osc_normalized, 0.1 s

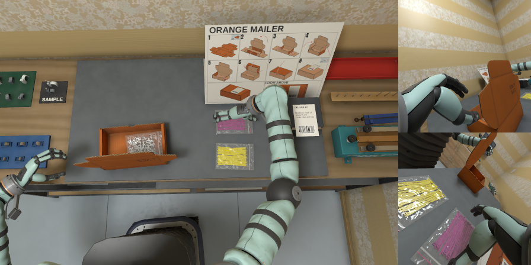R 537 -353 836, 0 0 -100, 8 100 0, 81, tips 12 -31 89, 18 110 89, 3 110 91. L 399 193 976, 14 -80 -58, -79 27 -55, 42, tips 13 -12 104, 18 -66 105, 3 -67 105. Base. Camera 222 -198 1808, 28 -2 -96, -9 -100 0

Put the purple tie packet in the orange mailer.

[0.005, 0.011, -0.039, 0.000, 0.000, 0.000, -1.00, 0.000, 0.000, 0.000, 0.000, 0.000, 0.000, 0.000, 0.000, 0.000, 0.000, 0.000, 0.000, 0.000, 0.000, 0.000, -0.05, 0.000, 0.000, 0.000, 0.000, 0.000, 0.000, 0.000, 0.000, 0.000, 0.000, 0.000, 0.000]
